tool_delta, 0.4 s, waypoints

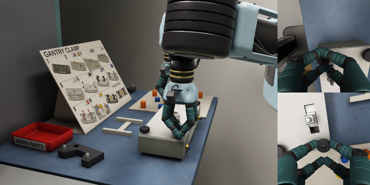R 120 293 1009, 0 100 0, -88 0 47, 18, tips 19 -17 130, 19 17 130, -19 5 126, -19 -4 126. L 106 292 691, 0 100 0, -91 0 42, 0, tips 19 -1 127, 19 -6 131, -19 -1 128, -19 5 131. Base. Camera 370, 0 26 96, 100 0 0

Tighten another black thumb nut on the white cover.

R499493500500500554485t500528485i499461474m500474482r500526481 L500499500500500624500t499480486i500538468m500533473r500463469
